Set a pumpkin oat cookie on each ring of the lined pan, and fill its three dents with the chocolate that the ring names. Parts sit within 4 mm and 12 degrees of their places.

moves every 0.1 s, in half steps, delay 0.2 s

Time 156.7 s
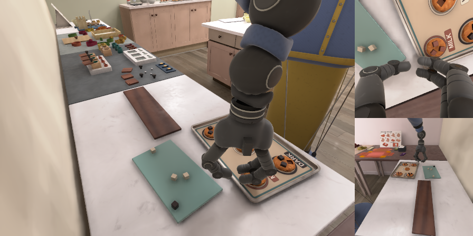C535 R526594323500600500600500498012t500482659i515517660m485516660e515460422

R438496477499462502500e503530486
R440498478499464502500e502538484
R438498477499464502500e505540483
R438498477499462502500e508542480
R439504479499462502500e512544475
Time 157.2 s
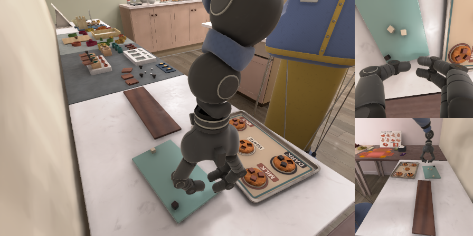C535 R510594317500600500595500531012t500482659i515517660m485516660e515467420

R446510480499464502500e516548472
R463516485499470502500e514546476
R480518492499476502500e509538484
R493510497
hold
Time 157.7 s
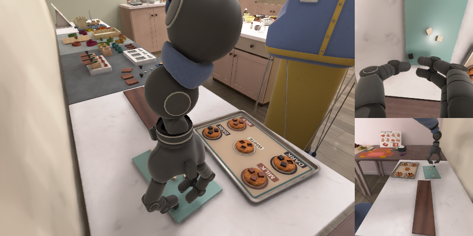C535 R496597312500600500581500559012t500482659i515517660m485516660e517476416

hold
R502496501500500500500
hold
hold
R503508499500504500500
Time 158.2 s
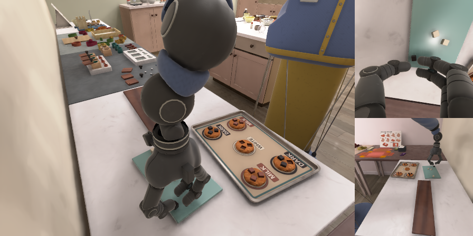C535 R495598312500600500579500562012t500482659i515517660m485516660e517476415

R503516499500508500500
R503520499
R502514501
R504510502
R504504502
